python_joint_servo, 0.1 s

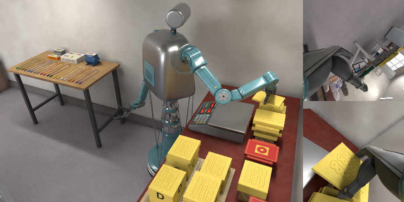R joints 14 50 20 88 68 -84 -39, 443 -510 1024, 3 -1 -100, 90 45 2, 96, tips 15 -23 116, 22 112 120, 4 112 122. L joints -10 12 -122 26 112 -49 13, -379 236 739, -92 2 39, 39 1 92, 96, tips 15 12 123, 21 -106 124, 4 -106 125. Torso joints 401. Base. Camera -744 -1469 1933, 31 78 -54, 91 -41 -7
right.servo_j([0.250, 0.866, 0.355, 1.535, 1.193, -1.469, -0.678])
right.gripper.move(0.096)
right.move_thumb(0.015, -0.023, 0.116)
right.move_index(0.022, 0.112, 0.120)
right.move_middle(0.004, 0.112, 0.122)
left.servo_j([-0.176, 0.201, -2.137, 0.457, 1.963, -0.860, 0.230])
left.gripper.move(0.096)
left.move_thumb(0.015, 0.012, 0.123)
left.move_index(0.021, -0.106, 0.124)
left.move_middle(0.004, -0.106, 0.125)
torso.move(0.401)
base.move(0.000, 0.000, 0.000)

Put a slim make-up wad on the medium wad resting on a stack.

right.servo_j([0.004, 0.834, 0.608, 1.716, 1.185, -1.501, -0.576])
right.move_thumb(0.016, -0.023, 0.116)
right.move_index(0.021, 0.108, 0.122)
right.move_middle(0.004, 0.111, 0.122)
left.servo_j([-0.170, 0.210, -2.142, 0.478, 1.958, -0.855, 0.242])
torso.move(0.400)
